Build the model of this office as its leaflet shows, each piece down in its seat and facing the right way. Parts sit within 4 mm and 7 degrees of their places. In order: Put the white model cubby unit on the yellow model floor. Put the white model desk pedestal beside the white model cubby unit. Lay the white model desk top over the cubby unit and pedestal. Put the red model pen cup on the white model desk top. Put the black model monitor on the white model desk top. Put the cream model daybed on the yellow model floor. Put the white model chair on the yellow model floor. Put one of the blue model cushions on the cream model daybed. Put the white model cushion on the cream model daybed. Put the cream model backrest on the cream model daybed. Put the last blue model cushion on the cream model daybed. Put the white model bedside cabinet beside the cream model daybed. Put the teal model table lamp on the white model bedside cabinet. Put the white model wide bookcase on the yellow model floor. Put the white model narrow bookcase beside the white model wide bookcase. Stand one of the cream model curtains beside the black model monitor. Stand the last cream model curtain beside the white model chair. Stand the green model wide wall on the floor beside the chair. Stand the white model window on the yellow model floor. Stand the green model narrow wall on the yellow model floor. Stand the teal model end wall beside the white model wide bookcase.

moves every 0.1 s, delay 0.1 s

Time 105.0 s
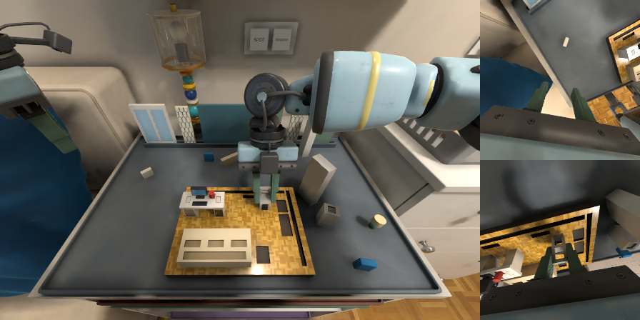C545 R513585302501592460600499500024e583523292 L419551312501600500574500432045e369519256 E500545

R501503501
hold
hold
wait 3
R501501501500500500510
hold
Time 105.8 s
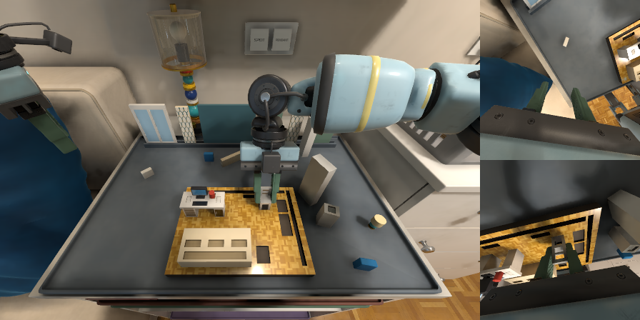C545 R513585302500591459600500500025e583524292 L419551312501600500574500432045e369519256 E500545

hold
hold
R499493499
R499480499
R501471499
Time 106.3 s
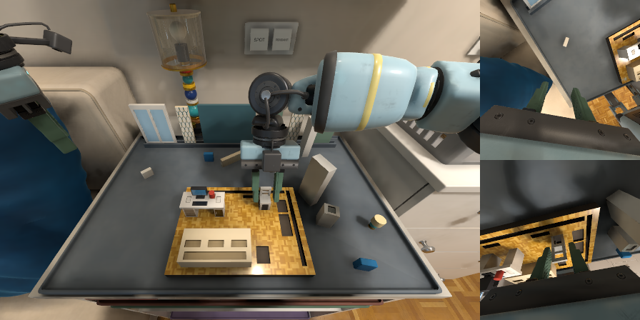C545 R513582302500591459600500500034e583522292 L419551312501600500574500432045e369519256 E500545

R503468498
R510476493502501500500
R522493485503503500500
R534506477504504500512e542494482
R544511471506504500500
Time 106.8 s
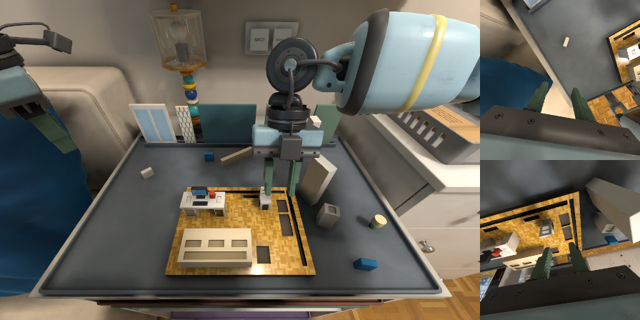C545 R523574296499593463600500497041e595516286 L419551312501600500574500432045e369519256 E500545

R549512466507505499500
R550512465506505499500
R549512467506505499500
R547512468506505499500
R540510472505504499500e539511459
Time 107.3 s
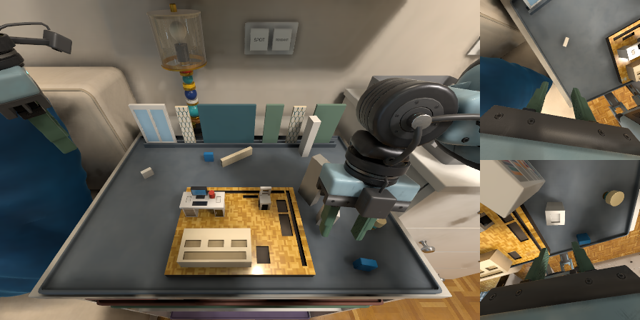C545 R549580278497597476599500487046e624520266 L419551312501600500574500432045e369519256 E500545

R529508480504502499500e527509468
R517505489502501499500e516505480
R507502496
hold
hold
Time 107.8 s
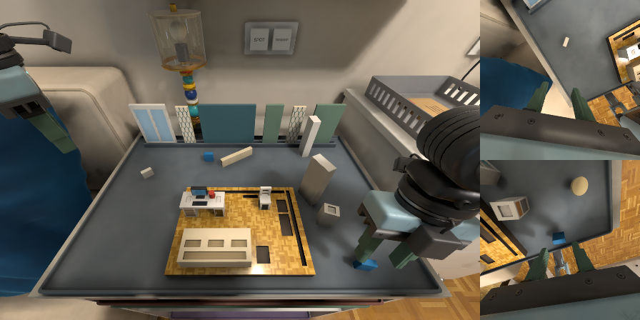C545 R558582272497598480599500485046e632522256 L419550312501600500574500432045e369519256 E500545

hold
hold
R500509500500501500500
R500519500500502500500
R500521501500502500500
R500518501500502500500
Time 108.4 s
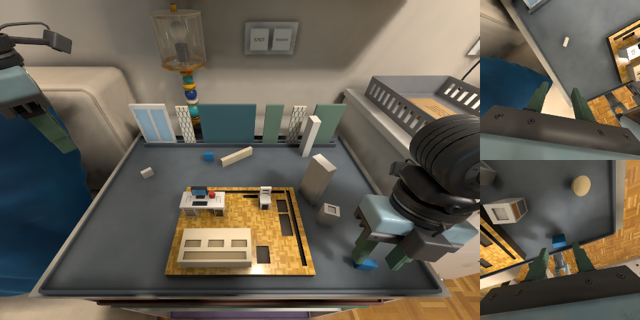C545 R558586272497598480599500483046e632524257 L419550312501600500574500432045e369519256 E500545

R500511500
hold
hold
R500499500500500500479
hold
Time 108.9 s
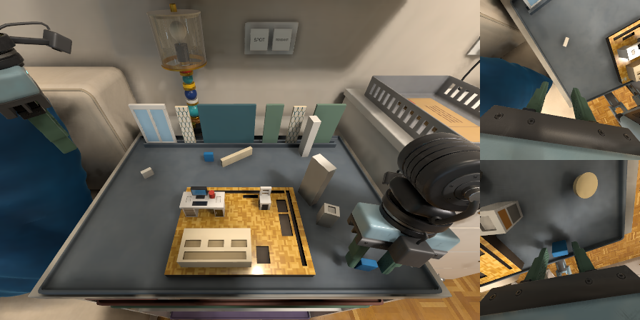C545 R558591272497598480598500482045e632527258 L419550312501600500574500432045e369519256 E500545

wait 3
R500500500500500500497
hold
hold
R498494500
R494488501501499500500
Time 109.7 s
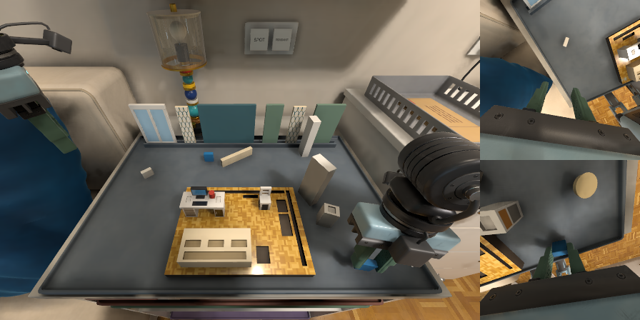C545 R558591272497598479598500482027e632526258 L419550312501600500574500432045e369519256 E500545

R482486502502498499500
R468488503503497498500e472480530
R455486505504496497500e458472539
R446483506505495497500
R442482506505494497500
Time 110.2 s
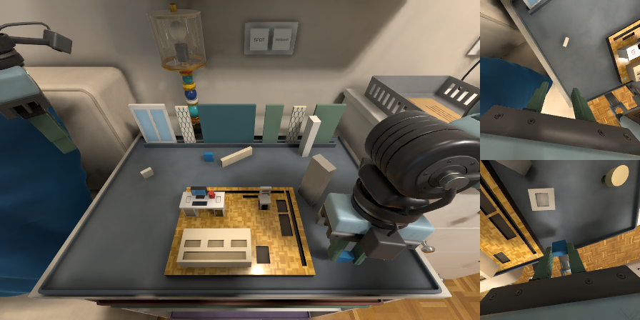C545 R539582274502599486599497488027e614515274 L419550312501600500574500432045e369519256 E500545

R442482505505494497500
R443483505506495498500e436476522
R443483505506495498500e436477515
R446485505506495498500e442483510
R453490504505496498500e447490506
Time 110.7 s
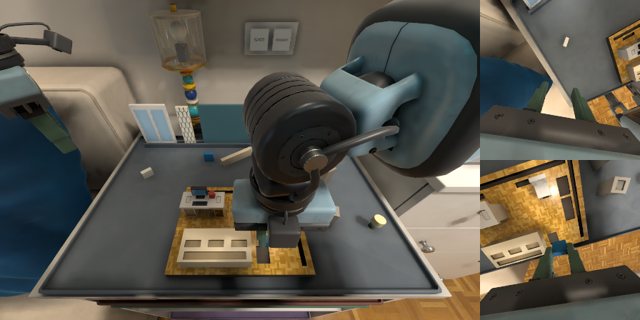C545 R510574276507600496600492497027e586504285 L419551312501600500574500432045e369519256 E500545

R470502503503497499500e466498504
R486513502e483504504
R497512501
hold
R500501500
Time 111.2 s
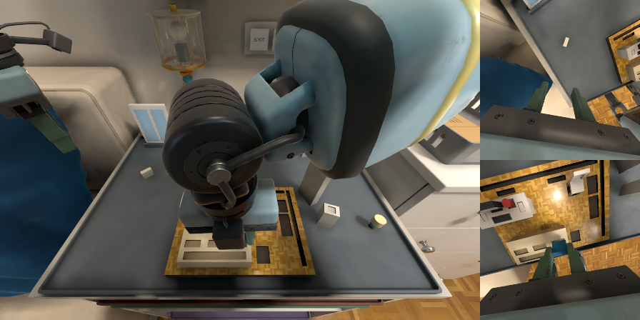C545 R499576277509600500600491500027e569503287 L419550312501600500574500432045e369519256 E500545

hold
R500500500
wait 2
R500502500
R500503500
R500504500
R500504500
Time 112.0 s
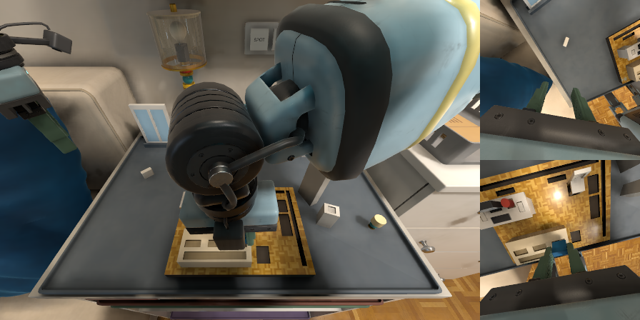C545 R499577277509600500600491500027e569503287 L419551312501600500574500432045e369519256 E500545

R499503499
R497501498
R498501499495500502500
R500501501489501505500
R501502502486501507500
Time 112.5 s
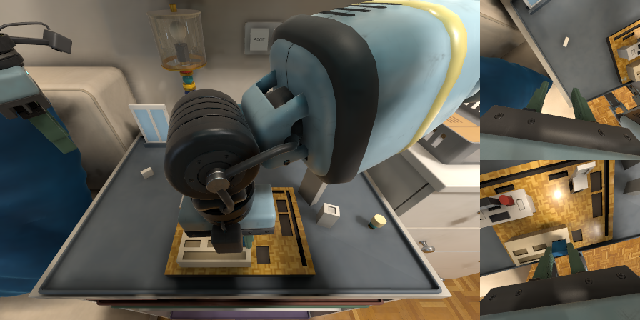C545 R498578277508600497600492500027e569505288 L419550312501600500574500432045e369519256 E500545

R501502503487500506500
R501502502492500504500
R501502501
hold
hold
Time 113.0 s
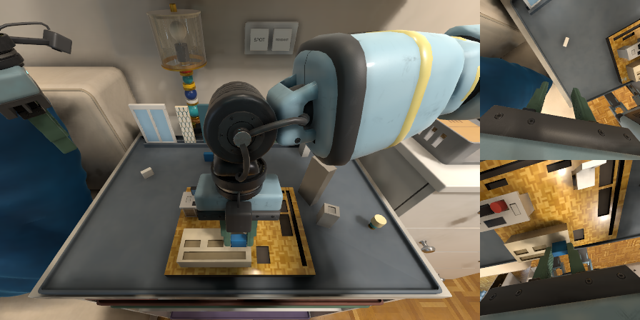C545 R499579278499598479600501500027e576513291 L419550312501600500574500432045e369519256 E500545

hold
hold
hold
R500500500500500500511
hold
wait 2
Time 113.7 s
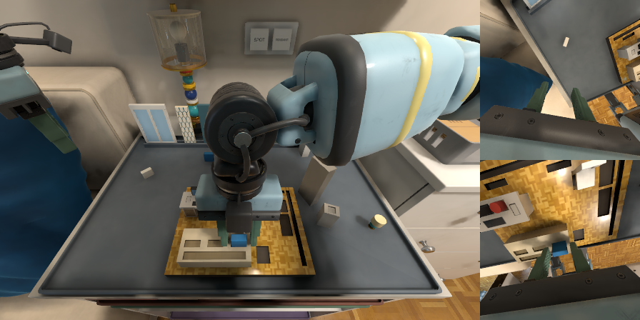C545 R499579278499598479600501500038e576513291 L419550312501600500574500432045e369519256 E500545

R500494500 L503506503502501499485
R500484500 L508517509504501496500
R505480502 L515531517507502492500
R513484504501502500500 L521543524511504489500
R527487508502503500507 L525549528513505487500e495526502
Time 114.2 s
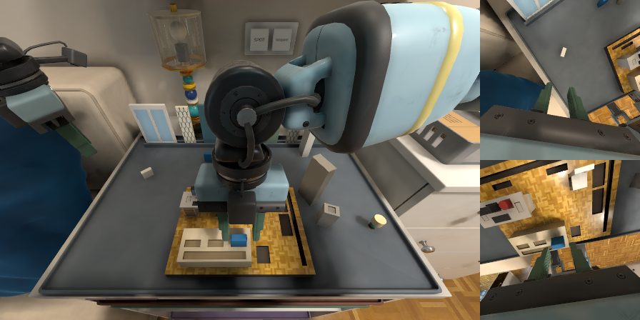C545 R500573278499598480600501500038e577511290 L424560317509599508572499430030e369522256 E500545

R541488512503505499500 L526549528513504487500
R550487515503506499500 L523543524511504488500
R555485516504506500500e551498475 L516531517508503491500
R556485516504506500500e550499471 L509518510505501495500
R556484516504506499500e546502470 L504507504
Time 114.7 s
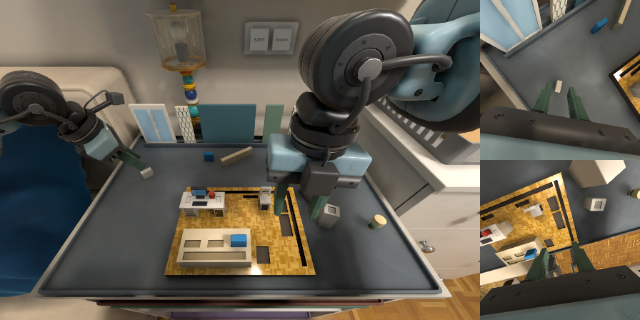C545 R525565286498599486599501489045e600509281 L435582330529592525567499426030e367533258 E500545

R556484517504506499500e542505469 L502501501501500499500
R556485517504507499500e538508469 L500500500
R556485517504507498500e534508469
R556485517504506498500e529510471
R555485517504506498500e526511472
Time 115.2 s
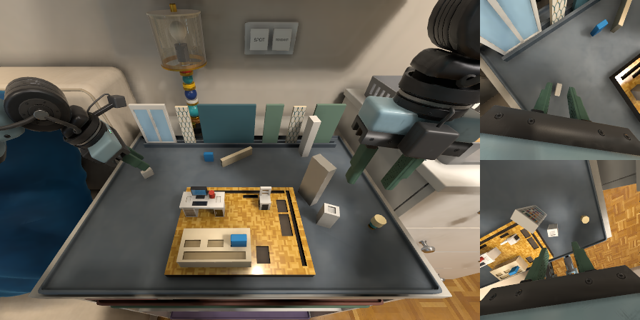C545 R556557295498600494597500477045e623512264 L435583330530592526567499426030e367534258 E500545

R553485517504506499500e521509474
R545487514503505499500
R533491510502504498500
R518495506
R507498503501501499500
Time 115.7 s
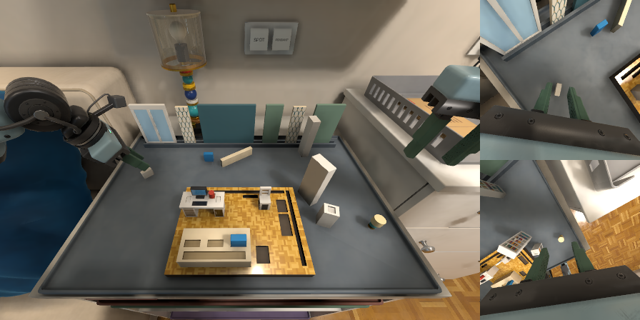C545 R579550302500600499595500468045e633517251 L435583330530592526567499426030e367534258 E500545

hold
hold
hold
hold
L500510500
L500519500500501500500
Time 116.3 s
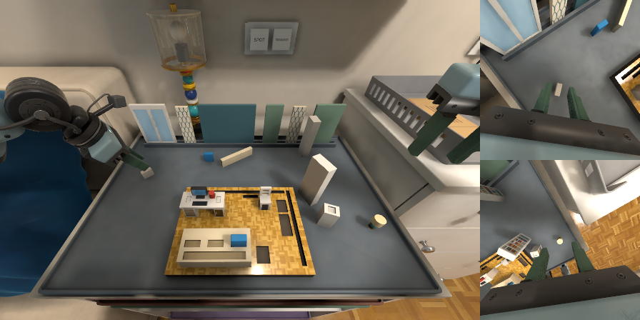C545 R580550303500600500595500468045e634517251 L436584330530592526567499426030e367534258 E500545

L500522500
L500519500e500500501
L500512499
hold
hold
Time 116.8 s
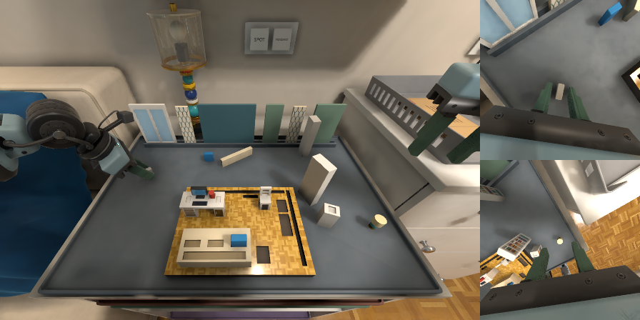C545 R580550303500600500595500468045e634517251 L435593330530592526566499425030e367535258 E500545

L500500500500500500479
hold
hold
hold
hold
